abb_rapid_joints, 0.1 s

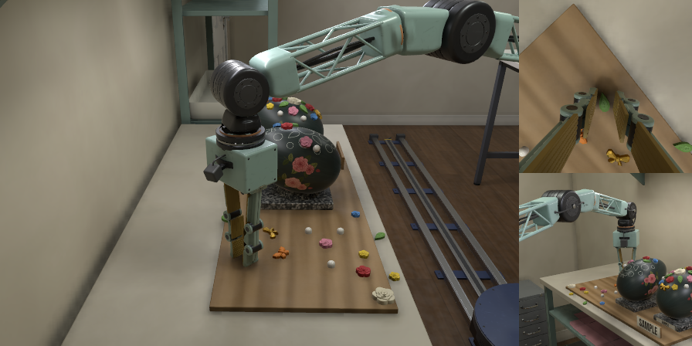R joints -25 75 29 0 76 -18, 1030 471 899, 0 0 -100, 69 -73 0, 29. Torso joints 149. Base. Camera 965 1257 1446, 4 -90 -43, -100 -4 -1
MoveAbsJ [-25.2,74.7,29.0,0.1,76.4,-18.2], vmax, fine, tool0;
g_MoveTo 28.8;
Set_torso [149.3];
Set_base [0.0,0.0,0.0];

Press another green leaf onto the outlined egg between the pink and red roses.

MoveAbsJ [-25.2,74.7,29.2,0.1,76.1,-18.2], vmax, fine, tool0;
